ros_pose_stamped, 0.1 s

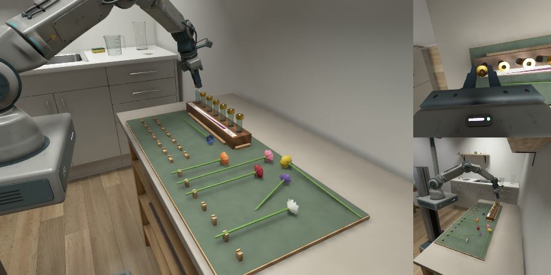R 643 421 963, 27 14 -95, 6 -99 -13, 25. Base. Camera 312 -679 1273, 28 85 -44, 95 -32 -2
pose: {position: {x: 0.6425, y: 0.4207, z: 0.9631}, orientation: {x: -0.988, y: -0.022, z: -0.139, w: 0.067}}
gripper: {position: 0.0246}
base: {forward: 0.0000, left: 0.0000, turn_left: 0.000}

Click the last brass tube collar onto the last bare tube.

pose: {position: {x: 0.6418, y: 0.4214, z: 0.9549}, orientation: {x: -0.988, y: -0.022, z: -0.139, w: 0.067}}
gripper: {position: 0.0006}
